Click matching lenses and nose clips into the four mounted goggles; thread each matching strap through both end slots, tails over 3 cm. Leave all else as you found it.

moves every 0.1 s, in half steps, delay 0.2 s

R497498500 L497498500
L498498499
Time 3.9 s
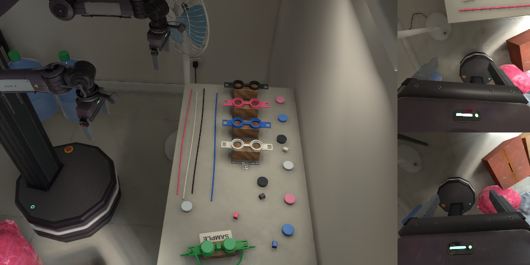C549 R412726448500600500475500403110e322678451 L459725536500600500475500403110e372675553

L505492496501500496500
R498500499 L513486492503502492500
L520478489504504488500
L527470482504504483500
L533462474504504481500
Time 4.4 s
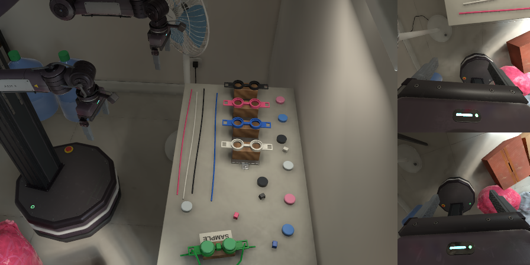C549 R412726448500600500475500403110e322678451 L462722534505600502474503404110e373675554

L536456467505508476500
L534452458502510472500e528490522
L530450450501512471500e532488525
L523448443501514471500e531486529
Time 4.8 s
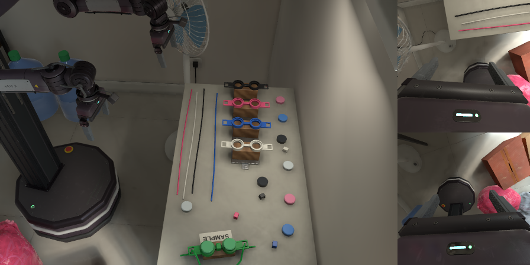C549 R412726448500600500475500403110e322678451 L469715528520598504470510405110e377673559

L510452434501516471500e530484534
L499456426497520473500e535482534
L489458421496524475500e539478532
L486454416496528478500e548470529
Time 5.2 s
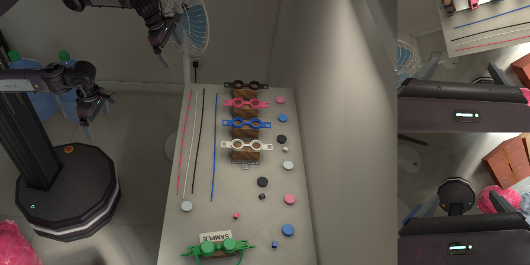C549 R413726448500600500475500403110e322678451 L474704514542591501463518409110e384670566

L483446410495532479500e560458523
L484440412497534480500e569448517
L480444425500534483500e571440514
L476454441503534485500e570434515
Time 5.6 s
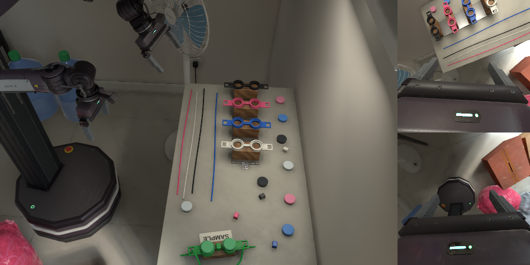C549 R412726448500600500475500403110e322678451 L470692493557581486445525420110e396661572

L473468466510532490500e566426517
L471486492512526496500e559422517
L474500513513518502500e552418517
L478516528512510511500e544418517
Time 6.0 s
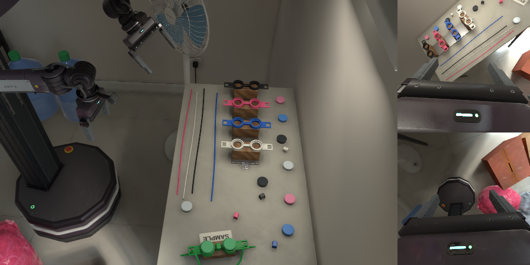C549 R413726448500600500475500403110e322678451 L466685484559577477432533435110e410646576

L482526536508502520500e537418514
L486530544505492528500e532420510
L489530554501484533500e524424512
L492524563500478534500e517424514
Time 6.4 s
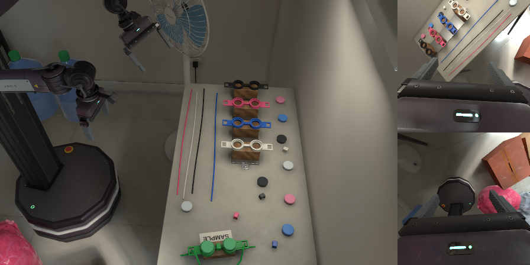C549 R412726448500600500475500403110e322678451 L461690492547586481425528440110e419628580

L494516571503474534500e512428514
L495510577505470531500e509434509
R497498500 L496504578505466528500e504440512
L497496577503466527500e500440514
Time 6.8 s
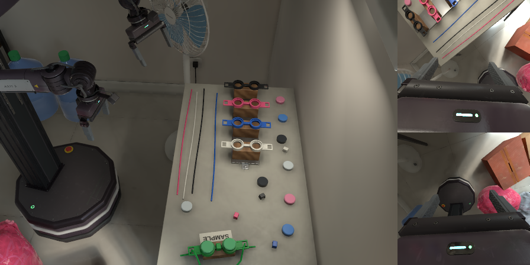C549 R412726448500600500475500403110e322678451 L461695508527596491434512426110e421612583

L496490571503466524500e496448512
L495486565503468520500e496456509
L494486560503470517500e495462507
L496484551502472514500e494468508
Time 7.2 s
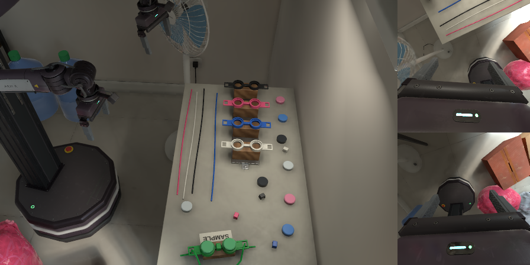C549 R412726448500600500475500403110e322678451 L460694522513599497452503412110e420600587

L496486541501476513500e496474502
L495486531502482511500e498482499
L494490523503488507500e500486497
L495494514500492503500e500490497
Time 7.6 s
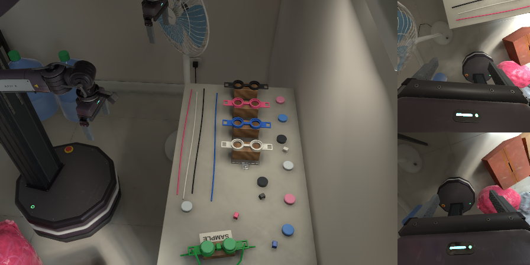C549 R412726449500600500475500403110e322678451 L460691534501600500471500404110e419594590

hold
hold
L496498499502500501500
hold
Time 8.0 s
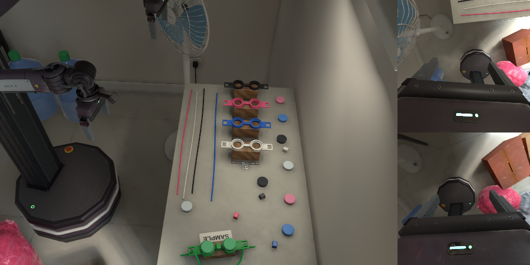C549 R413726448500600500475500403110e322678451 L460690536500600500475500403110e418592590

hold
R500498500
R508494499498498496500
R524486500495494489500
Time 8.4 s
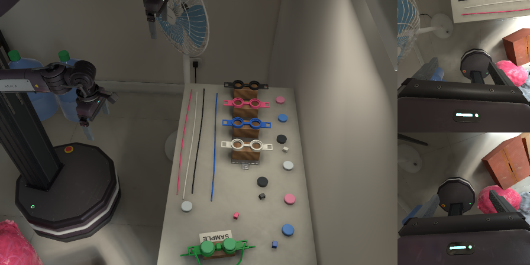C549 R413726448500600500475500403110e322678451 L460690536499600501475500403110e418592590

R540476502492492484500
R554468506491488479500
R568458511488484472500
R576448517486482468500
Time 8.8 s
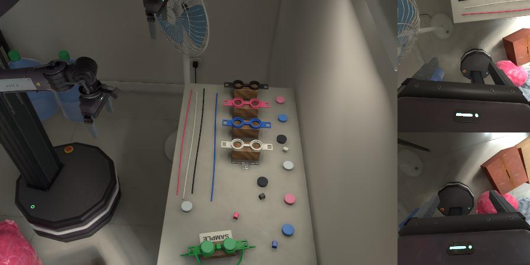C549 R422721449511599495481497402110e325678446 L460690536500600501475500403110e418592590

R580442525485478465500
R581438535487474464500e550484447
R575436546488468462500e553476439
R563442552489464463500e552470434
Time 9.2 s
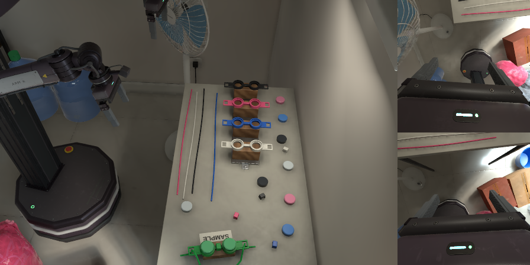C549 R440709455538592488496488401110e334676435 L460690536500600501475500403110e418592590

R547452555491462467500e551464431
R528466554494460474500e551454428
R509482550495460482500e548446429
R494492543498462489500e547440433
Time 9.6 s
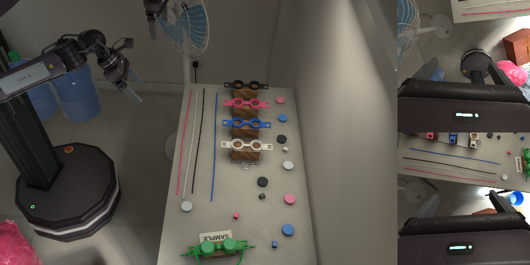C549 R451699466560580494517480404110e345667418 L460690536500600501475500403110e418592590

R485496538505468496500e547436440
R483492537512476501500e548434453
R481486533515482506500e549432461
R476488527516488512500e548430467
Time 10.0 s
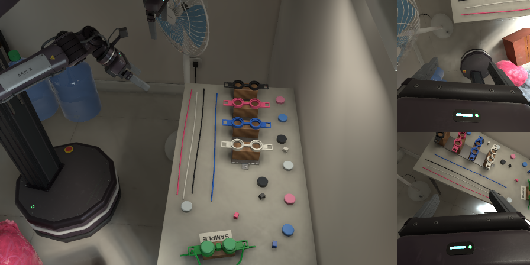C549 R450697475565575511540478411110e355653405 L460690536500600501475500403110e418592590

R469492512516494516500e542428471
R465498495512498521500e535424471
R460504477509502526500e530422475
R457506460506508529500e523422477
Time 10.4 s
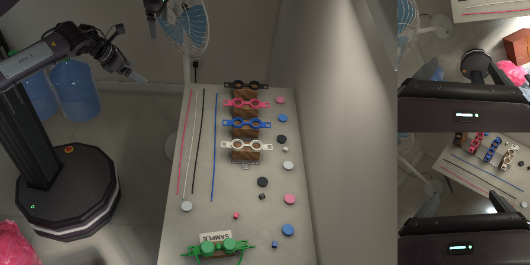C549 R444696479555580525548495412110e364637397 L460690536500600501475500403110e418592590

R453508445502516531500e517426480
R451506434499520533500e513428485
R452502427497524532500e506430485
R453498420495528531500e500434486
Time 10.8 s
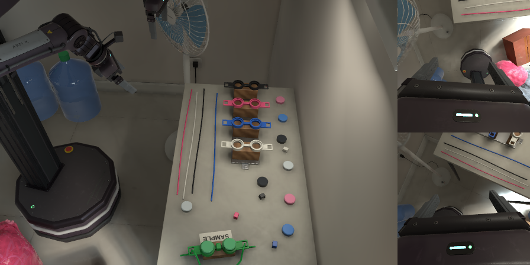C549 R434698468537590522538507408110e367620392 L460690536500600501475500403110e418592590

R453494420494532530500e498440489
R455490424493534527500e497446493
R458488428493532524500e496448492
R459486434494532523500e492456494
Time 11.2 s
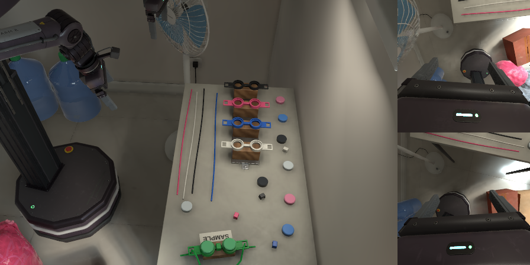C549 R425697453522597513516509402110e365607388 L460690536500600501475500403110e418592590

R461484441493530520500e493460495
R465484449493528517500e496466499
R470484459494524513500e494474498
R473488466495520511500e494480498
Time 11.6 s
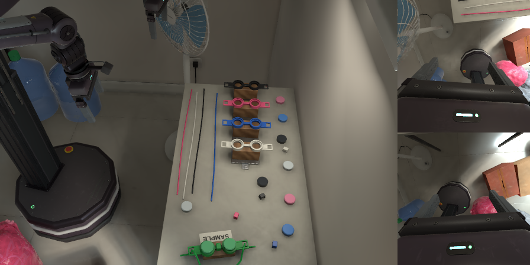C549 R417694438508600504491505401110e362597386 L460690536500600501475500403110e418592590

R478490475497516508500e497486500
R486492485498510506500e500492500
R493496493498506503500e507494505
R497498498
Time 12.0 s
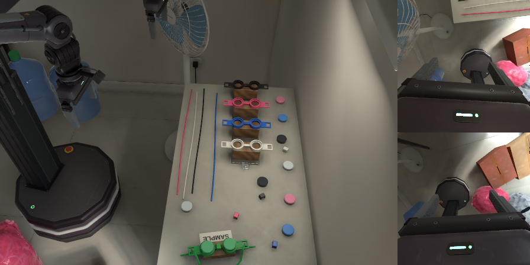C549 R412691431500600501476501403110e360594386 L460690536500600501475500403110e418592590

hold
hold
L497498500
hold
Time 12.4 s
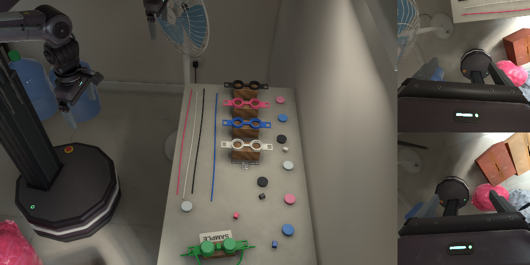C549 R412691431500600500475500403110e360593386 L460690536500600501475500403110e418592590

hold
R494498501
hold
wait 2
B501500500
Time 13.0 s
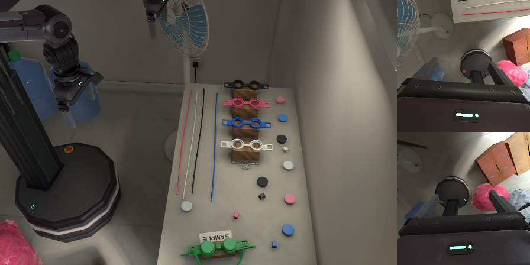C549 R411691431500600500475500403110e360593386 L460690536500600501475500403110e418592590

B505500500
B509500501
B513501501
B517501502
B522501502
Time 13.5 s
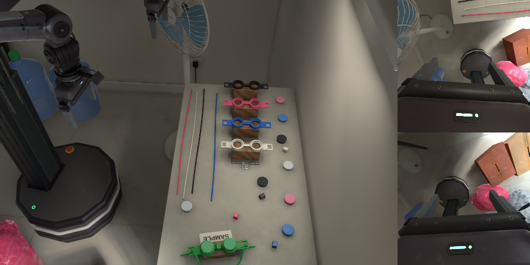C549 R413691430500600500475500403110e364593385 L462690535500600501475501403110e422592589

B526501502
B528501502
B531501502
B535501503
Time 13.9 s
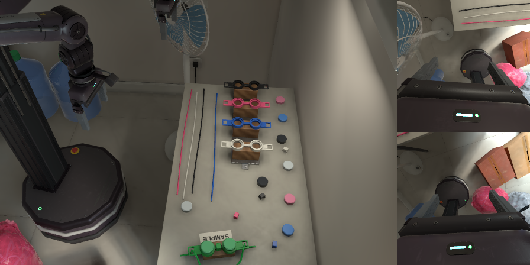C549 R426691429500600500476500403110e376593383 L474690534499600501476500403110e432592588

B537502503
B539502503
B542502503
B544502504
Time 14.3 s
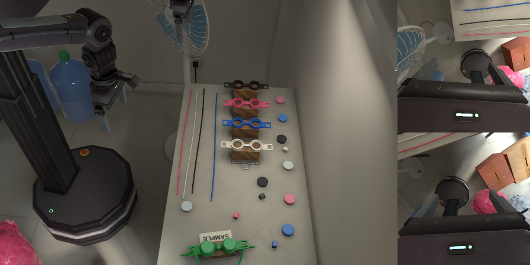C549 R443691426500600500476500403110e393593380 L490690532500600501477501403110e447592585

B545502504
B546502504
B547502504
B547502504
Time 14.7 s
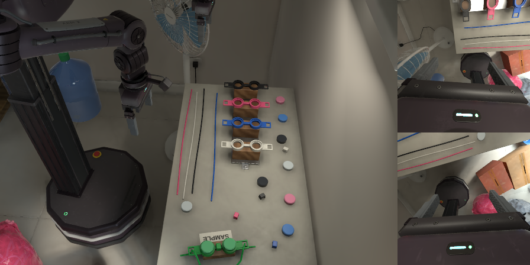C549 R461691424500600500478500403110e414593377 L507690530499600501478500403110e466592583

B547501503
B547501503
B546502504
B545502504
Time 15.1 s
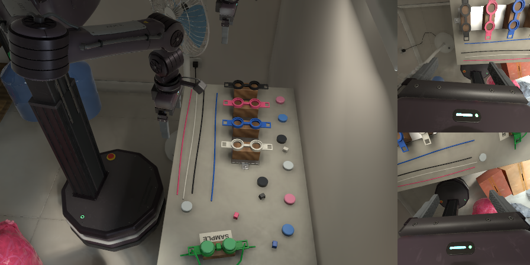C549 R485691421500600500479500402110e436593374 L530690528500600501479500402110e486592580

B543502504
B541502503
B539502503
B536502503
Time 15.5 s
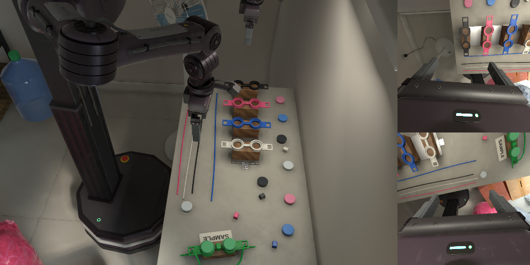C549 R505691419500600500480500402110e456593371 L548690526499600501480500402110e504592578

B533501503
B530501502
B527501502
B523501502
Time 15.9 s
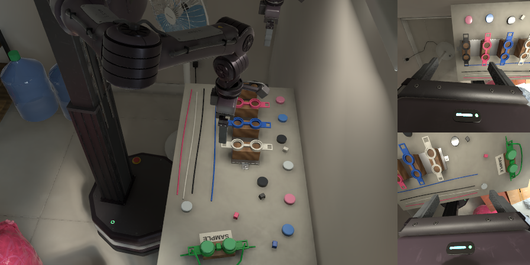C549 R519691417500600500481500402110e472593369 L562690525499600501481500402110e518592577

B520501502
B516501501
B512500501
B507500501
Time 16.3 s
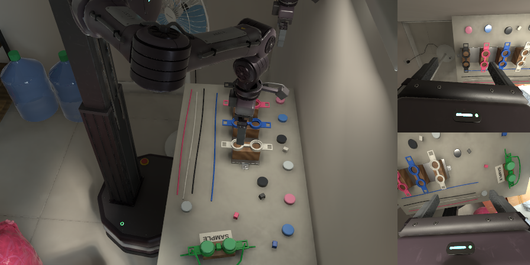C549 R529691416500600500481500402110e482593368 L571690524499600501481501402110e527592576

hold
hold
hold
hold
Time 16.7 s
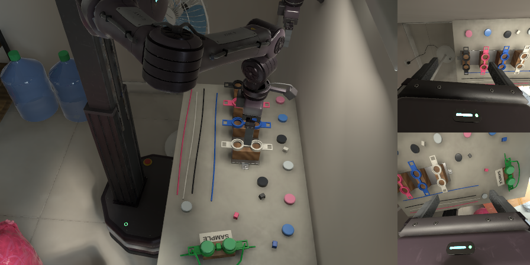C549 R532691416500600500481500402110e484593368 L574690524499600501482500402110e528592576

hold
hold
hold
hold
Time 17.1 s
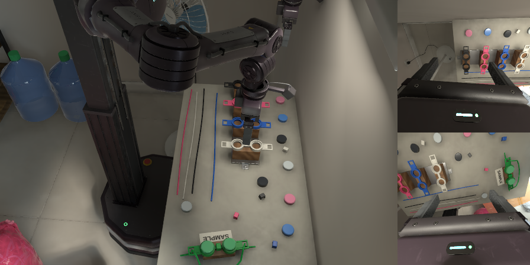C549 R532691416500600500481500402110e484593368 L573690524500600501481500402110e528592575

hold
hold
R497504500 L497504500
R499514502e505516503 L497514500e505516493
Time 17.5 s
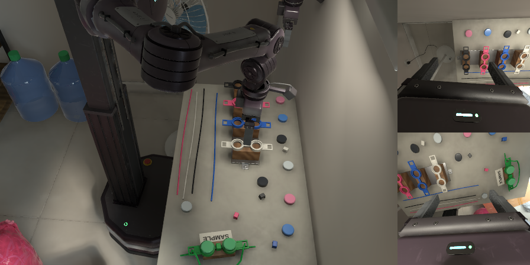C549 R532691416500600500481500402110e484593368 L573690524500600501482500402110e528592575

R500524500e505528503 L497524500e505528493
R498534499e505534503 L497534500e505536493
R497542500e507538505 L500542500e506540492
R497540500e505540503 L497540500e505540493
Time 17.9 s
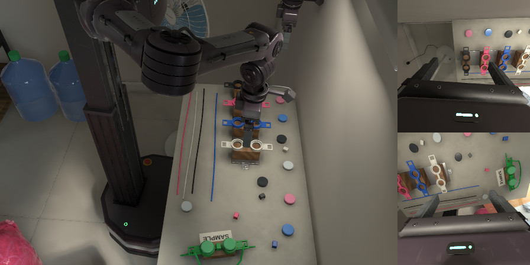C549 R532695416500600500481500402110e484598368 L573694524499600501481501402110e528597575

R497534500e503538502 L497534500e503538495
R497532500e503534502 L497530500e502536494
R497538500e505538503 L497536500e503540492
R497540500e505544503 L497540500e505544493
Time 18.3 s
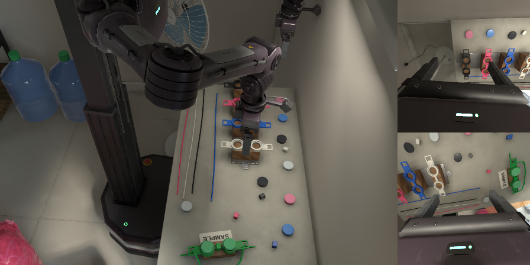C549 R532706416500600500481500402110e484607368 L573704524500600501482500402110e529606575

R498536499e505540503 L497538500e505540493
R498530499e503532502 L497530500e502534494
R497536500e505538503 L497536500e502540494
R497540500e505544503 L497540500e503544495
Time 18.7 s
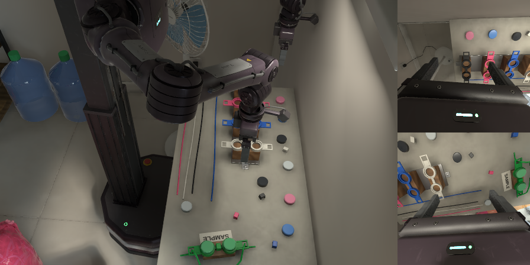C549 R532714416500600500481500402110e484615368 L573713524499600501482500402110e529614575

R497538500e505542503 L497538500e503540495
R499536502e505538503 L499534502e503538495
R499536502e505538503 L497536500e503538495
R497534500e503536502 L497536500e505538493
